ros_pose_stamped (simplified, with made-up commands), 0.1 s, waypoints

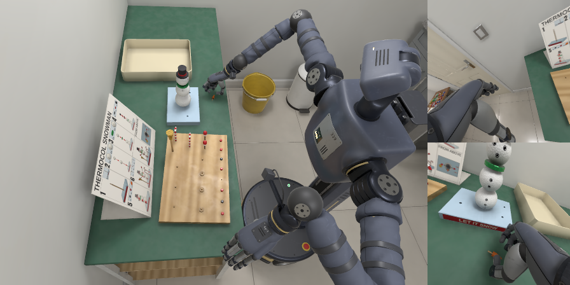R 433 -499 34, 9 25 -96, 95 -32 0, 17, tips 17 24 106, 17 69 107, 7 43 74, -10 40 66, -21 39 60. L 462 316 349, 0 0 -100, -92 -38 0, 96, tips 15 12 123, 21 -106 124, 4 -106 125, -13 -107 122, -28 -104 102. Base. Camera 619 469 1090, -12 -53 -84, -99 11 7
right_pose: {position: {x: 0.4331, y: -0.4991, z: 0.0343}, orientation: {x: -0.806, y: -0.576, z: -0.110, w: 0.078}}
right_gripper: {position: 0.0167}
right_thumb: {thumb_x: 0.0170, thumb_y: 0.0244, thumb_z: 0.1062}
right_index: {index_x: 0.0173, index_y: 0.0690, index_z: 0.1074}
right_middle: {middle_x: 0.0065, middle_y: 0.0433, middle_z: 0.0745}
right_ring: {ring_x: -0.0100, ring_y: 0.0401, ring_z: 0.0660}
right_little: {little_x: -0.0210, little_y: 0.0388, little_z: 0.0596}
left_pose: {position: {x: 0.4621, y: 0.3156, z: 0.3493}, orientation: {x: 0.831, y: -0.557, z: 0.000, w: 0.002}}
left_gripper: {position: 0.0960}
left_thumb: {thumb_x: 0.0151, thumb_y: 0.0120, thumb_z: 0.1231}
left_index: {index_x: 0.0211, index_y: -0.1057, index_z: 0.1242}
left_middle: {middle_x: 0.0040, middle_y: -0.1062, middle_z: 0.1253}
left_ring: {ring_x: -0.0125, ring_y: -0.1069, ring_z: 0.1215}
left_little: {little_x: -0.0281, little_y: -0.1044, little_z: 0.1022}
base: {forward: 0.0000, left: 0.0000, turn_left: 0.000}

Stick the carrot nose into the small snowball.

right_pose: {position: {x: 0.4334, y: -0.4992, z: 0.0342}, orientation: {x: -0.806, y: -0.577, z: -0.109, w: 0.078}}
right_gripper: {position: 0.0171}
right_thumb: {thumb_x: 0.0171, thumb_y: 0.0242, thumb_z: 0.1064}
right_index: {index_x: 0.0178, index_y: 0.0679, index_z: 0.1074}
right_middle: {middle_x: 0.0066, middle_y: 0.0433, middle_z: 0.0737}
right_ring: {ring_x: -0.0101, ring_y: 0.0403, ring_z: 0.0654}
right_little: {little_x: -0.0213, little_y: 0.0396, little_z: 0.0588}
left_pose: {position: {x: 0.4617, y: 0.3155, z: 0.3494}, orientation: {x: 0.831, y: -0.557, z: 0.000, w: 0.002}}
base: {forward: -0.0004, left: 0.0000, turn_left: 0.000}
